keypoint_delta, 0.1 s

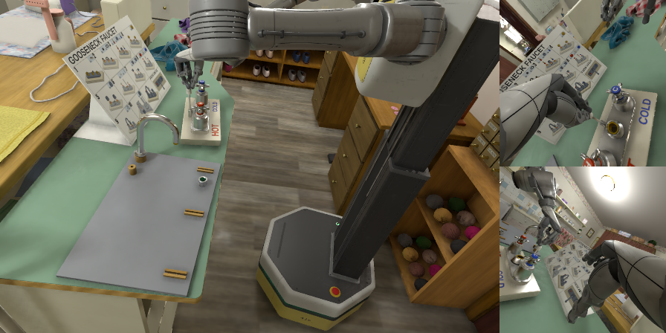R -129 447 1214, -40 79 -47, -51 -62 -60, 104, tips 9 -10 133, 25 112 135, 6 113 135, -11 113 131. L -139 484 945, 0 100 0, 83 0 -56, 0, tips 18 -46 134, 26 -55 136, 7 -52 134, -11 -46 60. Base. Camera 1479, 8 66 75, 99 -12 0

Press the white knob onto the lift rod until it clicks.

R500501500t500500500i500500500m500500500r500500500 L499501500501499500501499500t500492497i498505498m500501499r500500500
